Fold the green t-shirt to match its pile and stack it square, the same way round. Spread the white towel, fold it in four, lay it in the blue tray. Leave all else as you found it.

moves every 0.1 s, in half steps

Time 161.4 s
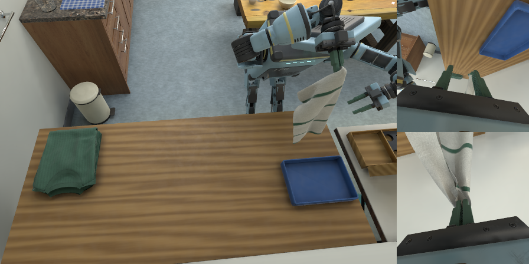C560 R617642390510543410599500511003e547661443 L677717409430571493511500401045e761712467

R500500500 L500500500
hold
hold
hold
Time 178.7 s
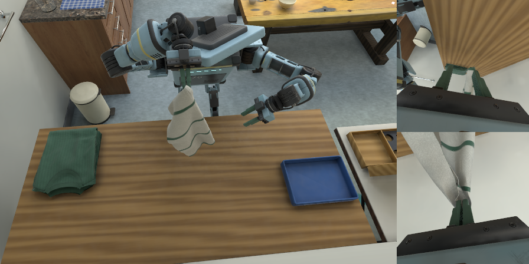C560 R490647374509543410600500510003e419663425 L551717393430571493510500400045e634712449

hold
hold
hold
hold
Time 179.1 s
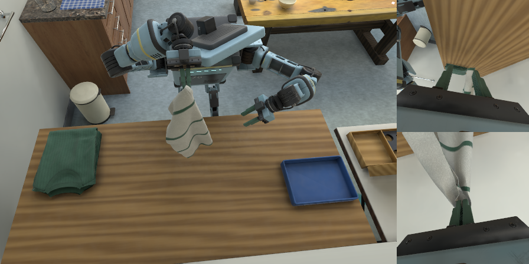C560 R490647374509543410600500510003e419663425 L551717393430571493510500400045e634712449

hold
hold
hold
hold
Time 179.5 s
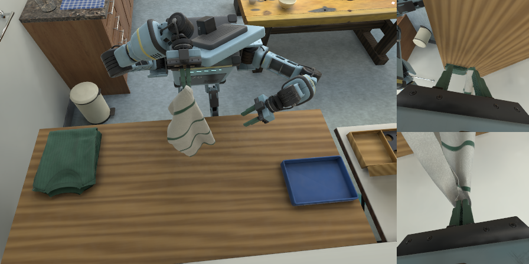C560 R490647374509543410600500510003e419663425 L551717393430571493510500400045e634712449

hold
hold
hold
hold
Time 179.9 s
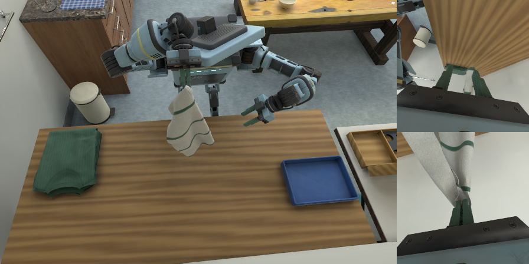C560 R490647374509543410600500510003e419663425 L551717393430571493510500400045e634712449

hold
hold
hold
hold
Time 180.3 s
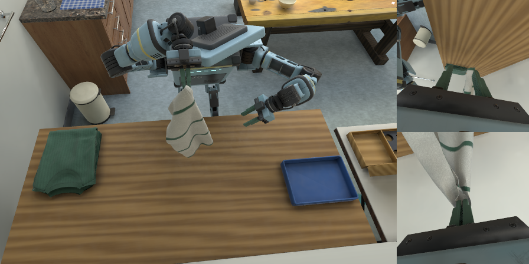C560 R490647374509543410600500510003e419663425 L551717393430571493510500400045e634712449

R506506497 L504502499500500503504
R513514493503500500500 L510506496499500507515
R522524488506500500500e514500494 L517508494499500510500
R531532486507500501500 L521510493499498513511
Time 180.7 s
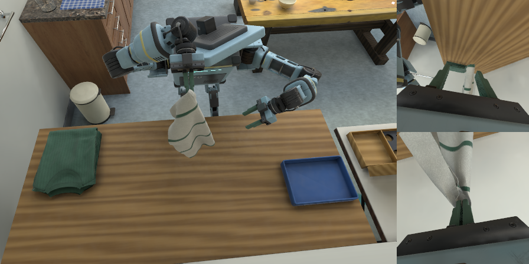C560 R493651372509545411600500510003e421664424 L553718392426567493510500401067e636714451

R532534484507498501500 L523512491499498516500
R531536483508498500500 L523512491497500517512
R532534484508500500500 L521512490497500517500
R532534484507500501500 L523512491499500516511
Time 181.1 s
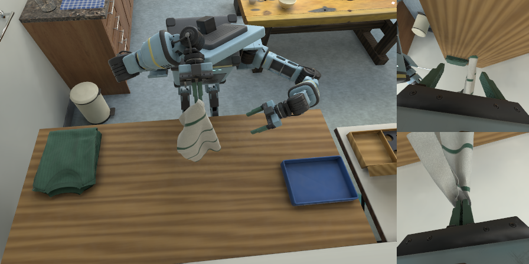C560 R500659368509551414599500510003e426666421 L558721390418557491511500401090e639719456

R532534484507500501500 L521512493499500516500
R531534483507498501500 L523510491499498516511
R532536484507498501500 L523512491499498516500
R531534486507500501500 L521512493499500516504
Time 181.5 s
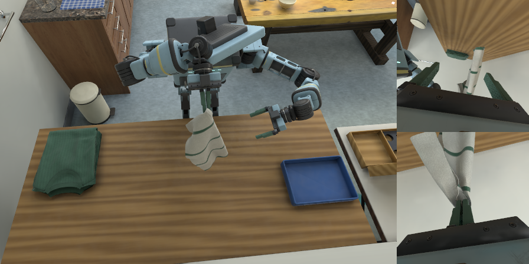C560 R507666365509555417599500511003e432668418 L563723388412546490511500401110e641723459

R522524488506500500500 L517508494497500511500
R513514493 L510504496499500507500
R504506499e503496503
L500500500
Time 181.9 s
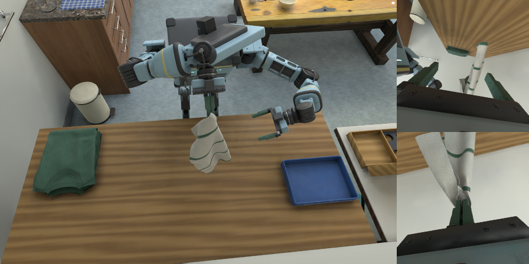C560 R510669363509557418599500511003e435669417 L565724387410542490511500401110e641726461

R500498500
hold
hold
hold
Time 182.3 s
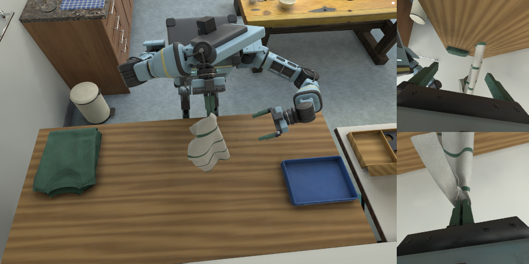C560 R510669363509557418599500511003e435669417 L565724387410542490511500401110e641726461

hold
hold
hold
hold
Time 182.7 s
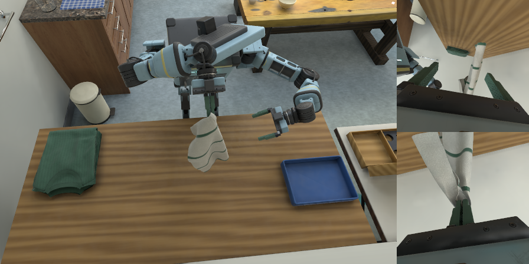C560 R510669363509557418599500511003e435669417 L565724387410542490511500401110e641726461

hold
hold
hold
hold
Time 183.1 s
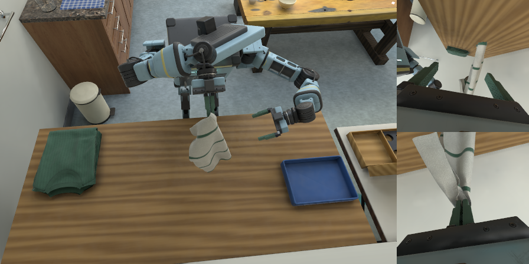C560 R510669363509557418599500511003e435669417 L565724387410542490511500401110e641726461

hold
hold
hold
hold
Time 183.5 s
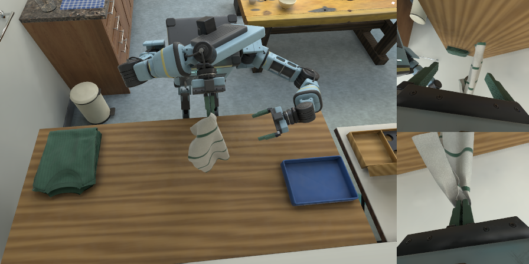C560 R510669363509557418599500511003e435669417 L565724387410542490511500401110e641726461

hold
hold
hold
hold
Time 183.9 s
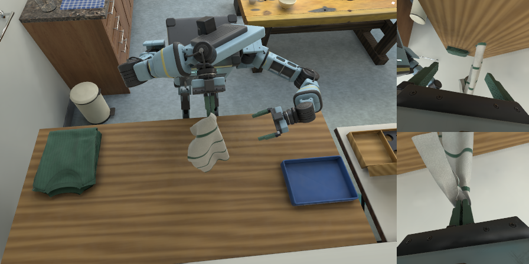C560 R510669363509557418599500511003e435669417 L565724387410542490511500401110e641726461

hold
hold
hold
hold
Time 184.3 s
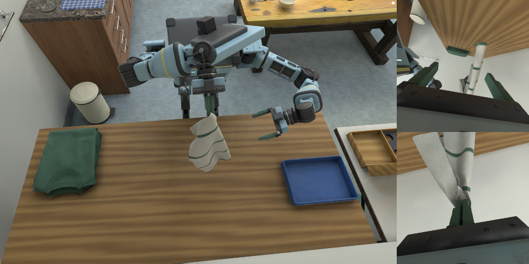C560 R510669363509557418599500511003e435669417 L565724387410542490511500401110e641726461

hold
hold
hold
hold
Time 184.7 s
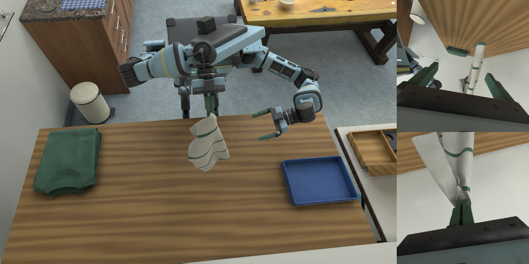C560 R510669363509557418599500511003e435669417 L565724387410542490511500401110e641726461

hold
hold
hold
hold
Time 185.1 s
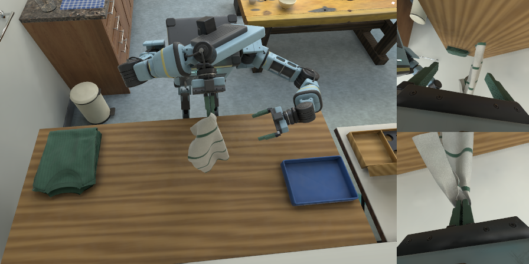C560 R510669363509557418599500511003e435669417 L565724387410542490511500401110e641726461

hold
hold
hold
hold
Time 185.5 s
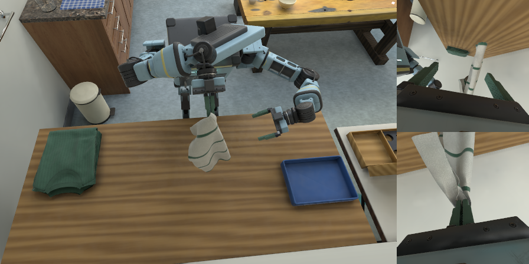C560 R510669363509557418599500511003e435669417 L565724387410542490511500401110e641726461

hold
hold
R503500491 L487500499500494500500
R505500480 L475498497499486501496
R510500467 L459496496500480503500e507494513
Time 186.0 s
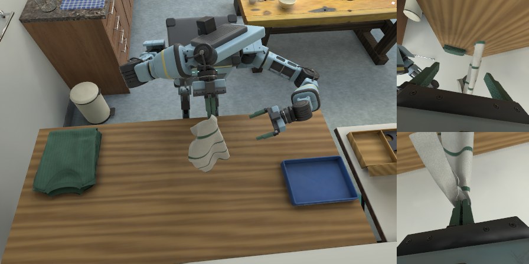C560 R511669360509557418599500511003e436669417 L561724387411541483518500402106e642726462

R514500457 L446496495500474503500e506488508
R516500457497500500500 L442496494499470501500e503486503
R514500460496500499500 L443496492497470503495e500486497
R514500463 L442492494499470504500
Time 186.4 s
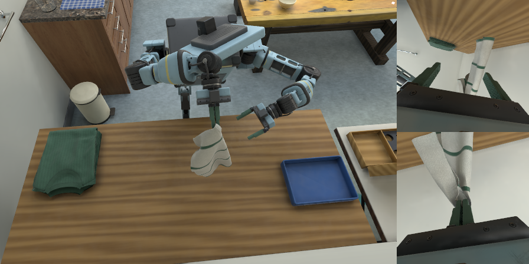C560 R514669351509556417599500511003e441671415 L548723385416539463539499408101e642723462

R512500465497500500500 L443492495499470504500
R511500469 L443492495499472504500
R510500473497500500500 L445492494499474504496
R510498476496500499500 L443492492497476503500
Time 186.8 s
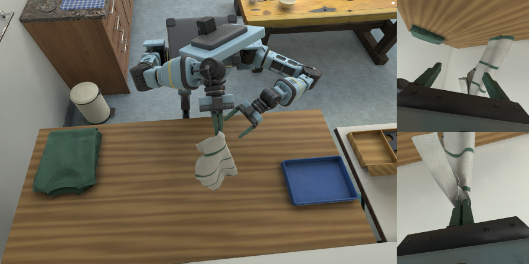C560 R516669345509555417599500511003e446672415 L537721384423537448556500417097e640718458

R510500476 L442492491496476504500
R510500476497500500500 L443490487496476504500
R510500479497500500500 L446488484496476504497
R508500480 L447488482496476504500
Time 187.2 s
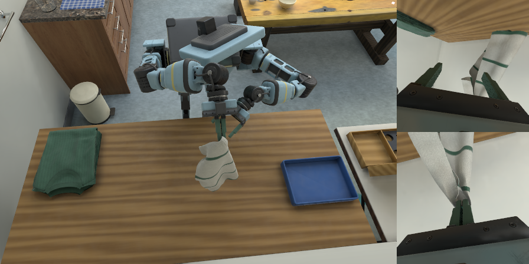C560 R519669339509553416599500511003e450673414 L523719381434532433571499430094e631720445

R508500480497500500500 L446488484496478504500
R508500483496500499500 L447486482496478504500
R507500484 L447486479496476504497e427502443
R504500487 L447486479496476504500e426496447
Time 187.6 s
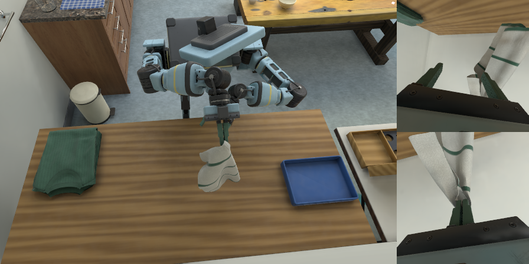C560 R520669336509551415599500511003e453674414 L513716377444529423581500441091e617722432

R504498490497500500500 L449486481494478503500
R506500494 L463492486496484501500
L477494492499490501500
L490496496
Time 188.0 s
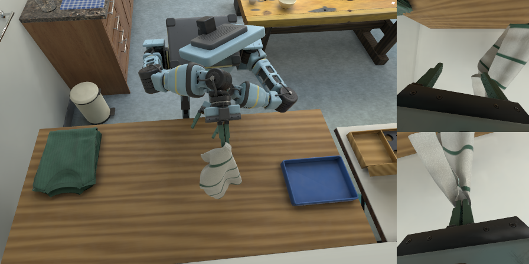C560 R521669334509550414599500511003e454674414 L504714374454526415588500452091e604722425

R500500500
L500500500500500500500
hold
hold
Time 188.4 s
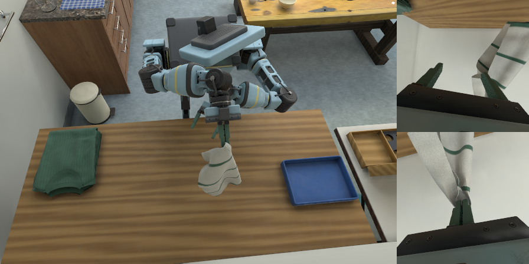C560 R521669334509550414599500511003e454674414 L504714374454526415588500452091e603722424

hold
hold
hold
hold
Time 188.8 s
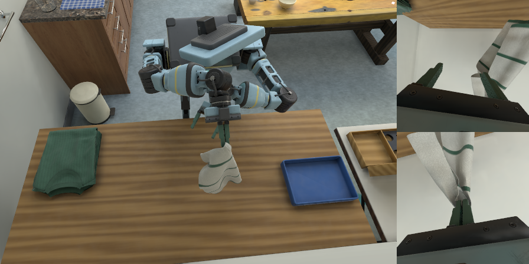C560 R521669334509550414599500511003e454674414 L504714374454526415588500452091e603722424

hold
hold
hold
hold
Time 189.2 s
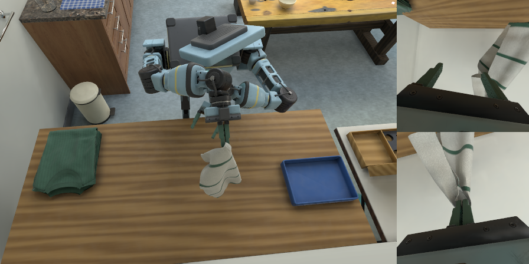C560 R521669334509550414599500511003e454674414 L504714374454526415588500452091e603722424

hold
hold
hold
hold
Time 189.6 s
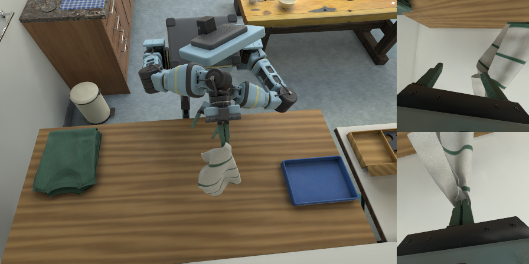C560 R521669334509550414599500511003e454674414 L504714374454526415588500452091e603722424

hold
hold
hold
hold
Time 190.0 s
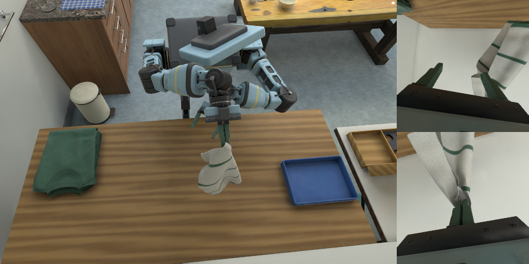C560 R521669334509550414599500511003e454674414 L504714374454526415588500452091e603722424

hold
hold
hold
hold
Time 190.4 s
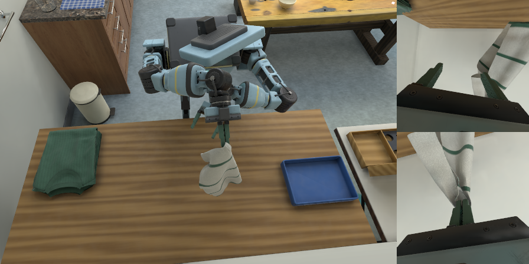C560 R521669334509550414599500511003e454674414 L504714374454526415588500452091e603722424

hold
hold
hold
hold
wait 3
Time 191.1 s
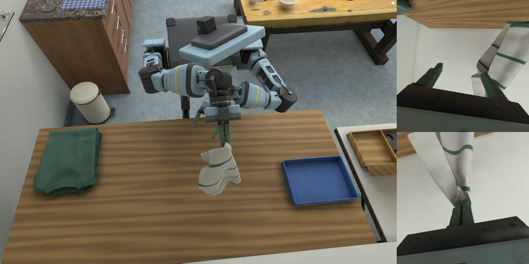C560 R521669334509550414599500511003e454674414 L504714374454526415588500452091e603722424

hold
hold
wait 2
L508496500500506500496
L518492498499512501490
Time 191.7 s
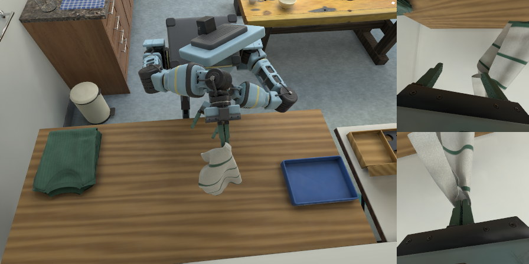C560 R521669334509550414599500511003e454674414 L504714374452526416587500451088e605722425

L532486493497518503500
L541480490494526503493
L542478485493532504500
L539478483494532506493e563480545
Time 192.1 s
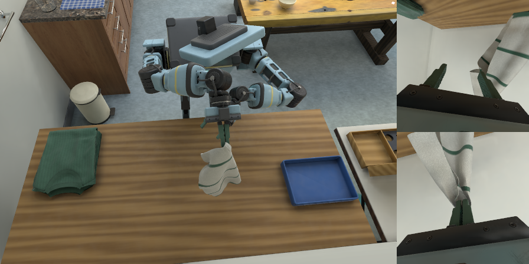C560 R521669334509550414599500511003e454674414 L511710372439522424578500438074e618721433

L534478477494532506500e551468539
L529478476496530507494e539460532
L522482477496524507500e520458520
L517486477496516504500e511468511
